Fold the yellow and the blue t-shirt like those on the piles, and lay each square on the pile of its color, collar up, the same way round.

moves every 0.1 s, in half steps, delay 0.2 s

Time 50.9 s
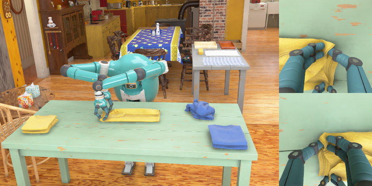C521 R431718741505600499599495485006t500488644i512511645m488510645e359648768 L427717706505600498401505515004t500512644i512490645m488490645e493650736

Rt500514493i500489496m500489496 Lt500487493i500511496m500511496
Rt500514493i500488496 Lt500487493i500511495
Rt500516491i500487494m500487494 Lt500485492i500513495m500513495
Rt500517491i500487494 Lt500484492
Rm500487494 Li500512495
L498508501t500484491i500513494m500513494
hold
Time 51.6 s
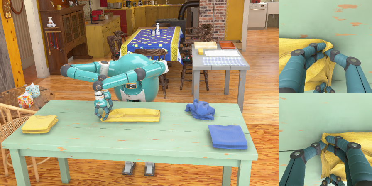C521 R431718741505600499599495485000t500493643i512508644m488508644e359648768 L427717705505600498401505515000t500506643i512493644m488492644e493650735

Lt500484491
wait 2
R502502499 L503504500
R504498499502500503500 L506500501501500502500
R509492499 L509494499502500503500
R513484498501500504500 L513486498503500505500
R518478497502500506500 L518478497503500508500
R520474498503502508500 L521474495501500509500
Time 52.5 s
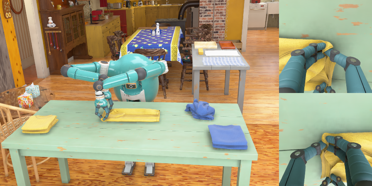C521 R432717741503600500599497485000t500493643i512508644m488508644e361648767 L428716705504600499401504515000t500506643i512493644m488493644e495650734

R525470497503500508500i500487495 L524472495503500508500
R529466496502500506500 L527468496502500506500
R531464495502500506500 L531464495502500506500
R534462496501500504500t500517491i500487494m500486494 L535462495
